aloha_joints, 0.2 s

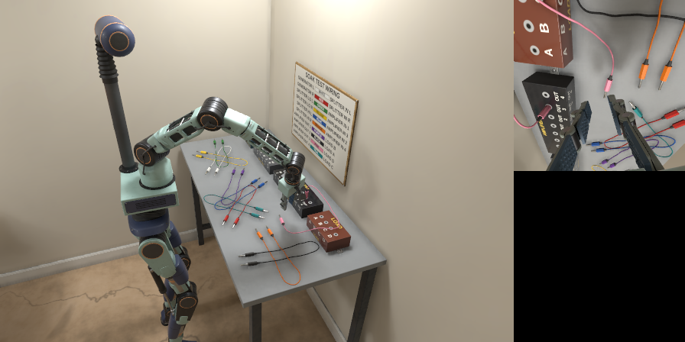R joints 44 50 20 83 6 56 33, 550 -195 129, 8 35 -93, -91 -36 -22, 33. Torso joints 442. Base. Camera 41 -1360 1098, 25 80 -54, 95 -30 0
[0.765, 0.869, 0.357, 1.442, 0.104, 0.975, 0.580, 0.24, 0.442, 0.000, 0.000, 0.000]

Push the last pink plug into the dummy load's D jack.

[0.769, 1.040, 0.310, 1.209, 0.167, 1.209, 0.712, 0.24, 0.442, 0.000, 0.000, 0.000]
